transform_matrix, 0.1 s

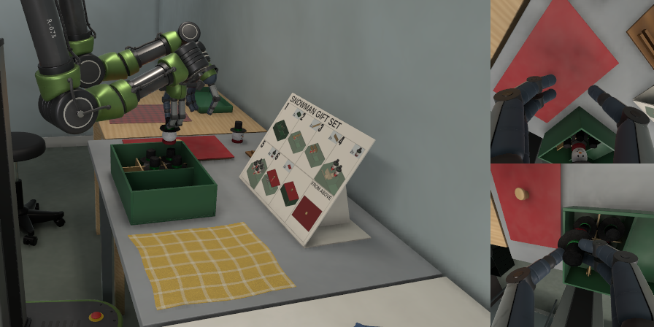R 377 125 172, -8 24 -97, 34 -90 -25, 19, tips 0 -18 145, 12 17 146, -12 19 147. L 486 322 153, -1 0 -100, 77 -64 0, 45, tips 0 31 145, 12 -30 146, -12 -30 147. Base. Camera 324 -1352 636, 18 91 -37, 98 -16 8
right matrix: 0.936 0.342 -0.081 0.377 0.352 -0.905 0.240 0.125 0.009 -0.253 -0.967 0.172; gripper: 0.019; thumb: 0.000 -0.018 0.145; index: 0.012 0.017 0.146; middle: -0.012 0.019 0.147
left matrix: 0.638 0.770 -0.005 0.486 0.770 -0.638 -0.001 0.322 -0.004 -0.004 -1.000 0.153; gripper: 0.045; thumb: 0.000 0.031 0.145; index: 0.012 -0.030 0.146; middle: -0.012 -0.030 0.147
base: 0.000 0.000 0.000

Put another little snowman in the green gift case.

right matrix: 0.803 0.576 -0.153 0.290 0.596 -0.775 0.208 0.106 0.001 -0.259 -0.966 0.171; gripper: 0.004; thumb: 0.000 -0.012 0.143; index: 0.012 0.012 0.145; middle: -0.012 0.012 0.145
left thumb: 0.000 0.032 0.145
